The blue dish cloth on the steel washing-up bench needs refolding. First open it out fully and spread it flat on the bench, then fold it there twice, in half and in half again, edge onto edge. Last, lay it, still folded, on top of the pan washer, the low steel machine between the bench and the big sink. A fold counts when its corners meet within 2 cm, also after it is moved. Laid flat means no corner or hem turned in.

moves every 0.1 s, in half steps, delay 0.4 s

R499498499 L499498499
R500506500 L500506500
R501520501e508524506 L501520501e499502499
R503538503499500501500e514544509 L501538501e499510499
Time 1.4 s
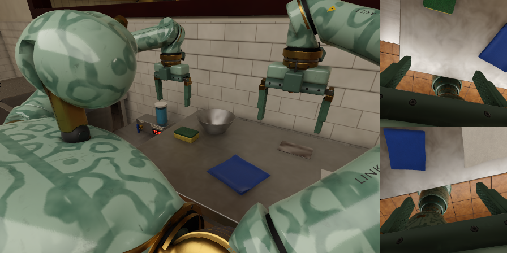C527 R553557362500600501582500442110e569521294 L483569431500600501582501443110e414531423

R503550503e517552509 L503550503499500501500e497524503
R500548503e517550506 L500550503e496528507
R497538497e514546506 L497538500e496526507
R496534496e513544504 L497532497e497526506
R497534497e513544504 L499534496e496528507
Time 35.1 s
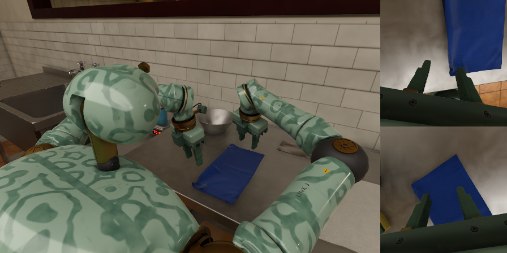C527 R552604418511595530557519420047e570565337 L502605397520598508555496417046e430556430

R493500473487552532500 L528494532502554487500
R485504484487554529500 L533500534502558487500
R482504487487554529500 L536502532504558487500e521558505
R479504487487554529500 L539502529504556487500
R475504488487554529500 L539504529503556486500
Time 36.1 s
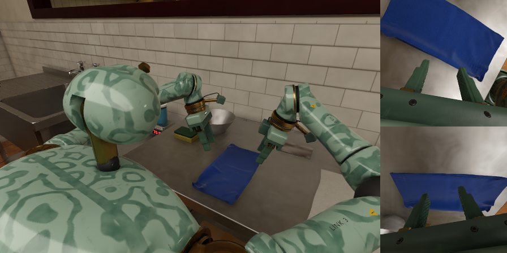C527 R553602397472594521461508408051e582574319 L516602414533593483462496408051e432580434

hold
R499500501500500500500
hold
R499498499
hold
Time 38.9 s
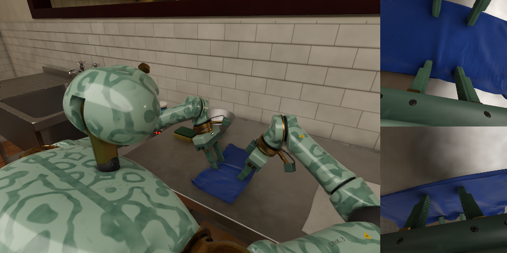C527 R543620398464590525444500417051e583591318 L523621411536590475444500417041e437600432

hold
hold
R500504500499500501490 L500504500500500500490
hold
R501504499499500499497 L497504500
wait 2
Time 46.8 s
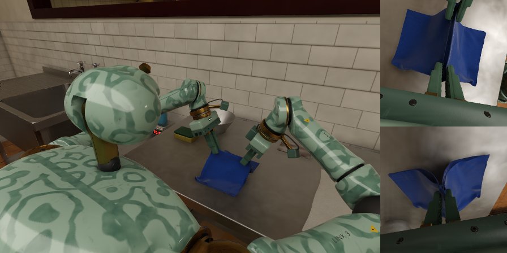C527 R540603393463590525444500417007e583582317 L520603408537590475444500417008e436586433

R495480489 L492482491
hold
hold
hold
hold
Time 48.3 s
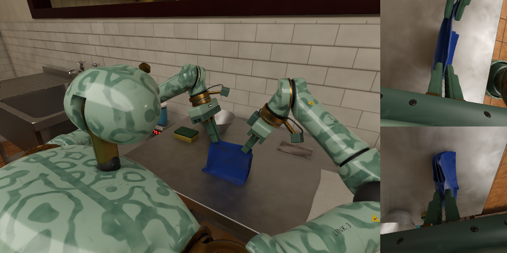C527 R542596395463590524444499417007e582577319 L521596409536590474443499418006e438581432

R532548542 L529552544
R529534539 L529542541
R526524536 L525528540
R517512523 L515514524
hold
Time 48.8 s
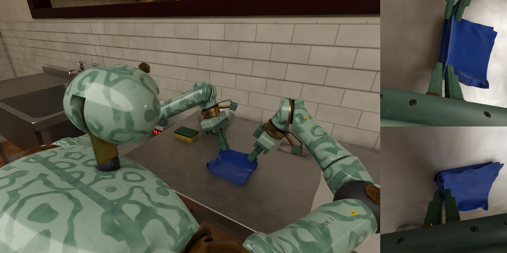C527 R552614409463590524444499417007e579584327 L531614424536590474443499418006e445591429

R501500499 L499502501
hold
hold
R503500503500500500516 L500500503500500500517
R504500504500500500540 L503500506500500500540
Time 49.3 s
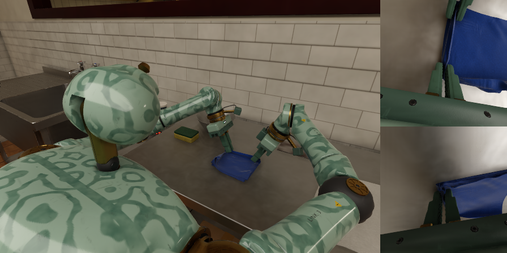C527 R557619417463590525443499418007e576585333 L536620431536590474443499418007e450593426

R504500504499500499533 L504500504
R503496503 L503494503501500499505
R503474506 L504472504
R506452503 L504452504501496501500
R513444487 L499444496500484506500
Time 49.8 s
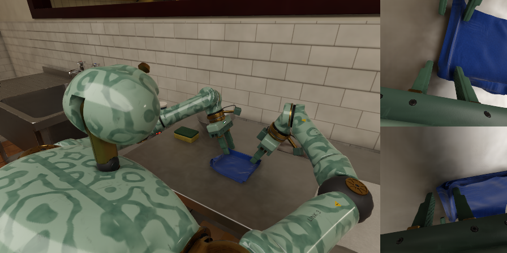C527 R557619417463590525443499418047e575585333 L536621432536590474443499418047e451593426

R522450468 L493450487500472511500
R532460450 L489458480497458517500
R538468436 L488466476497446520500
R541470427 L488468470498442521500
R541470427 L488470467497440523500
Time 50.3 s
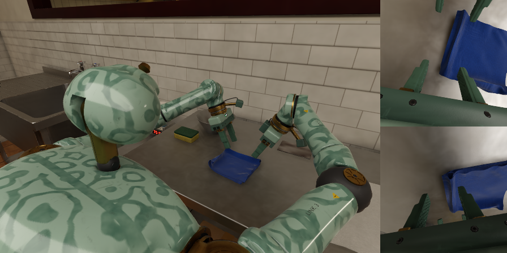C527 R560611417464590524443499418051e575580334 L537612433536590477448499415052e452587425

R536474434497500497500 L492474469497438520500
R534478440493500493500 L495480472497438517500
R531480448492500489500 L498484475500438514500
R529482452490500487500 L502486473501438513500
R528482454489498486500 L503488472500440511500
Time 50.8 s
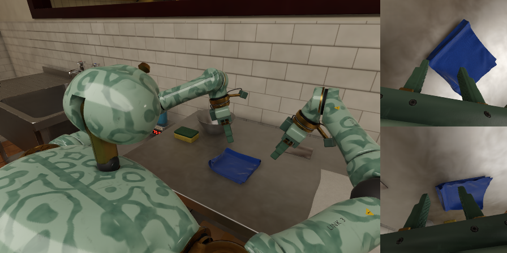C527 R570602400464590525443500418051e582576318 L534602426527596491496492400052e452575425

R529482452490498484500 L503490472500438511500
R528482454490500484500 L505490473500438511500
R525484457490500487500 L506490475500442511500
R515490472493500493500 L503492483500464506500
hold
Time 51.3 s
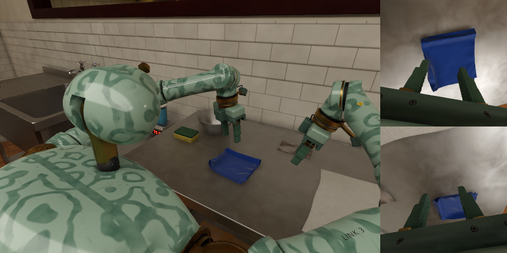C527 R579597386473595518443500418051e584570309 L534598419516599504554495416052e456562419

R499500501499500499500
R499500501
L496504496500500500471
L476532484504500501500
L457562475507500504465
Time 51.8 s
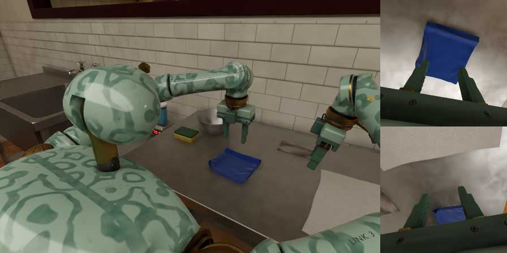C527 R584594377482598512443500418051e584565303 L536596413506599508583500444052e461555411

L452572474507500504500
L461566477506500503500e478528529
L475552485
L489542494
L497536497
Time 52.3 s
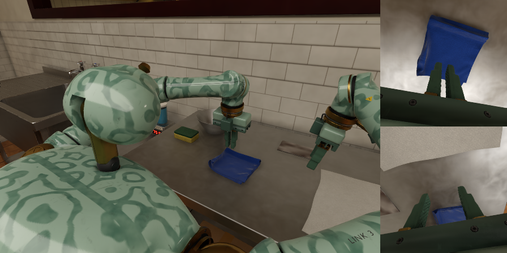C527 R584594377483598511443500418051e584565304 L531604411505599511583503444000e457557416

L499532499
L499518499
hold
L499500499
hold
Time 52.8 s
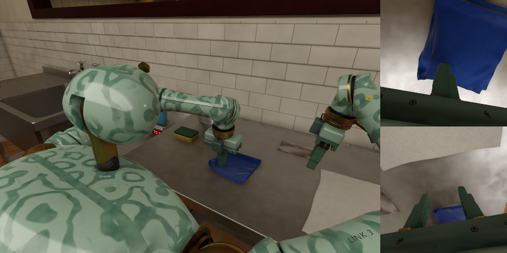C527 R584594377483598511443500418051e584565304 L525618408504599514583505444000e454564421

hold
hold
L500502500
L500506500
hold
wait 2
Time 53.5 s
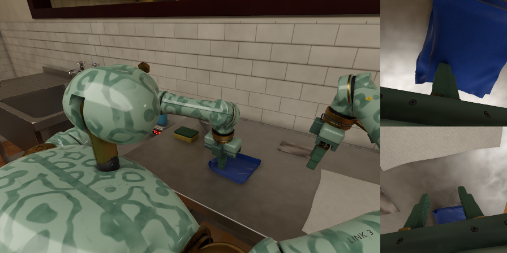C527 R584594377483598511443500418051e584565304 L525621407504599514583505444000e454565421

L494504503500500500512
L489504505500500500524
L487504507
L489504508501500501513
L489504508
L486504508500500500514
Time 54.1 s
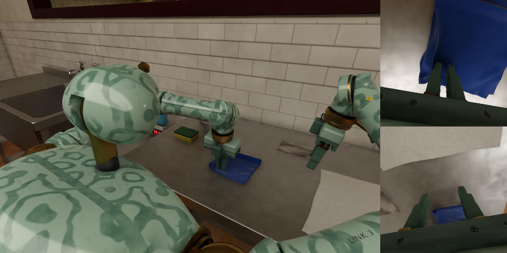C527 R584594377483598511443500418051e584565304 L524621408504599514583505444022e454565422

L486504508
L489504508
L491504506
L493500504
L496480501
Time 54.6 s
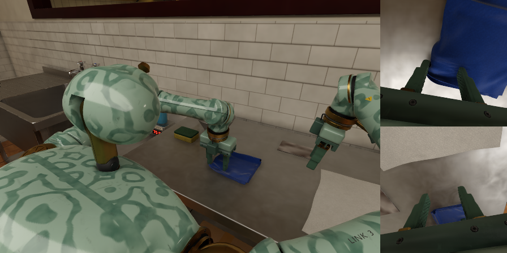C527 R584594377483598512443500418051e584565304 L521621410504599513583504444050e451565424

L500456500
L509438497
L520432495499500499500
L547430491494500497500
L564436488492500497500
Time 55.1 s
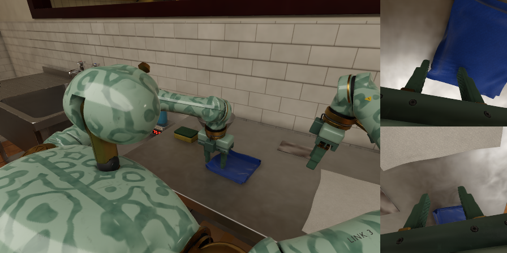C527 R584594377483598511443499418051e584565304 L520618411504599513583504444050e449564425

L544460491493500498500
L513488496
L500498500500500497500
hold
L499500499
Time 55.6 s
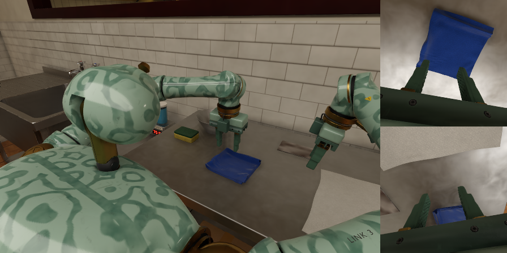C527 R584594377483598511443500418051e584565304 L531601409505599509583501444050e456556416

L503504503501502499500
L525522526509506494500
L550540549516510488500
L564550558519510485500
L563550556520510483500
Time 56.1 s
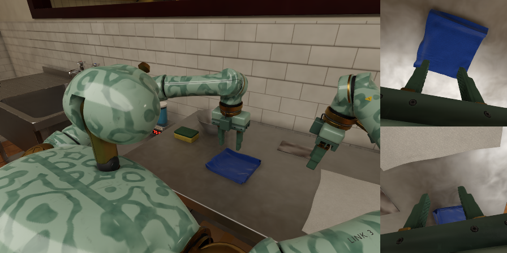C527 R584594377483598511443500418051e584565304 L531600409506599508582500443050e457555415

L542546540516508488500
L519542520
L507538507504502496500
L503532500
L500520500
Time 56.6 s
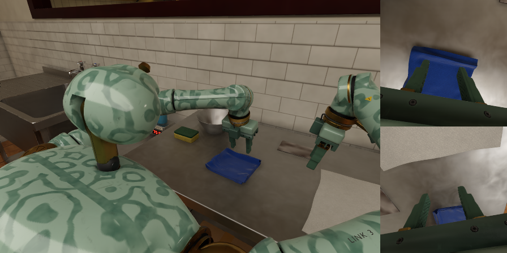C527 R584594377483598511443500418051e584565304 L545612422518596521577500437050e463566414

hold
hold
hold
L499502499
L499506499
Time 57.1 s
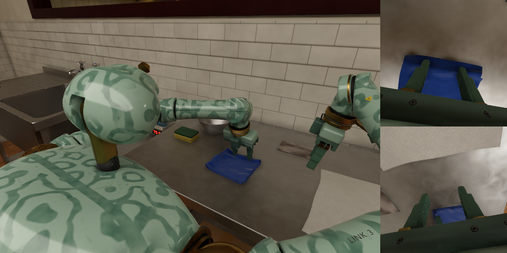C527 R584594377483598511443500418051e584565304 L547621424520595524577500436050e464572415

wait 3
L500504500
L500506500499500501490
L500506500499500501490
L501506501500500500490
L501506501500500500490
